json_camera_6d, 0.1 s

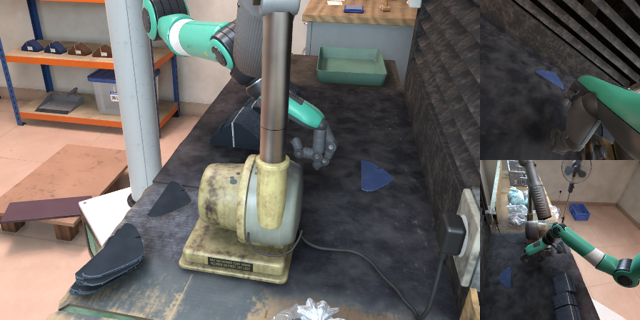R 116 7 908, 0 90 44, 96 12 -24, 38, tips 22 17 146, 23 97 143, 9 54 94. Camera 1236, 0 -88 -48
{"arm": {"position": [0.116, 0.007, 0.908], "rotation": [0.269, -0.425, 0.865, 0.963, 0.122, -0.239], "gripper": 0.038, "thumb": [0.022, 0.017, 0.146], "index": [0.023, 0.097, 0.143], "middle": [0.009, 0.054, 0.094]}}

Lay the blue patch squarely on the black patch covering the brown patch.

{"arm": {"position": [0.162, 0.006, 0.914], "rotation": [0.269, -0.437, 0.858, 0.963, 0.118, -0.242], "gripper": 0.034, "thumb": [0.023, 0.020, 0.141], "index": [0.023, 0.097, 0.142], "middle": [0.009, 0.054, 0.092]}}
